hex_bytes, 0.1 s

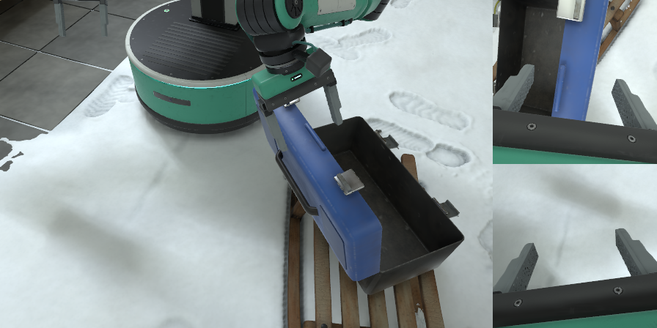R -399 550 913, 0 81 -58, -100 -3 -5, 90. L 106 470 486, 35 91 -21, -90 26 -36, 90. Camera 1076, 0 75 66, 100 -1 0

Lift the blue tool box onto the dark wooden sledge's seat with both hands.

8008018008008008002EA8078128018008008002DE
